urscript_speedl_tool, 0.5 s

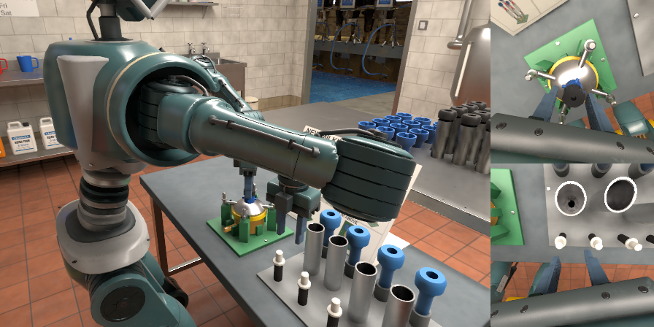R 104 447 626, 0 100 0, 74 0 -67, 40. L 14 468 874, -1 100 0, -10 0 -100, 46. Base. Camera 601, 0 40 92, 100 -1 0

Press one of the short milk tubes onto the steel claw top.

speedl(in_tool([0.010, -0.050, 0.060, 0.00, 0.00, -0.16]), a=5) # right
rq_move(162) # right
speedl(in_tool([-0.024, -0.029, -0.081, 0.00, 0.00, -0.32]), a=5) # left
rq_move(147) # left
set_base([0.000, 0.000, 0.000])
